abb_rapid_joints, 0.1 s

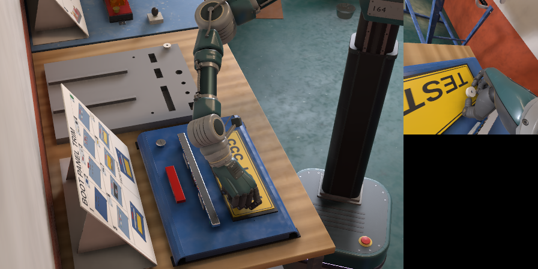R joints 53 53 -72 68 111 -51 -71, 570 -281 45, 3 -2 -100, 41 91 -1, 19, tips 17 24 107, 17 71 108, 7 43 74, -10 40 66, -21 39 59. Torso joints 760. Base. Camera 1623 -111 1271, -71 -18 -68, -26 97 1
MoveAbsJ [53.3,53.5,-72.4,67.8,110.6,-51.0,-71.3], vmax, fine, tool0;
g_MoveTo 18.6;
Set_thumb [16.8,23.6,106.8];
Set_index [16.6,71.1,108.2];
Set_middle [6.7,43.2,73.6];
Set_ring [-9.5,40.1,66.1];
Set_little [-21.3,38.8,59.2];
Set_torso [759.7];
Set_base [0.0,0.0,0.0];

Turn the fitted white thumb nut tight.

MoveAbsJ [54.4,49.7,-70.4,60.8,113.2,-61.2,-85.6], vmax, fine, tool0;
g_MoveTo 18.7;
Set_thumb [16.8,23.6,106.7];
Set_index [16.3,71.1,108.1];
Set_middle [6.6,44.0,73.1];
Set_ring [-9.5,40.1,66.2];
Set_little [-21.1,38.8,59.3];
Set_base [-0.1,0.1,0.0];
